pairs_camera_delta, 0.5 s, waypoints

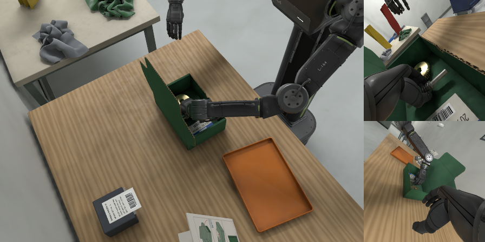R -10 -365 1263, 4 61 79, -7 79 -61, 46, tips 12 10 105, 17 69 105, 3 68 105, -11 69 102, -23 71 91. L 38 -29 1241, 6 49 87, 52 73 -45, 14, tips 14 -29 103, 18 -55 105, 4 -56 105, -11 -56 103, -23 -53 92. Base. Camera 1872, -6 -49 -87

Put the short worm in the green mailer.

R: position x=+0 y=+0 z=+0 grip=+1 thumb thumb_x=+0 thumb_y=+0 thumb_z=+0 index index_x=+0 index_y=+0 index_z=+0 middle middle_x=+0 middle_y=+1 middle_z=+0 ring ring_x=+0 ring_y=+0 ring_z=+0 little little_x=+0 little_y=+0 little_z=+0 | L: position x=+0 y=+5 z=+9 rotation rx=+0.0 ry=-0.2 rz=+0.1 grip=-14 thumb thumb_x=+1 thumb_y=-22 thumb_z=-10 index index_x=-1 index_y=+16 index_z=-6 middle middle_x=+0 middle_y=+7 middle_z=-3 ring ring_x=+0 ring_y=+3 ring_z=-1 little little_x=+0 little_y=-1 little_z=+0 | base forward=+0 left=+0 turn_left=+0.0
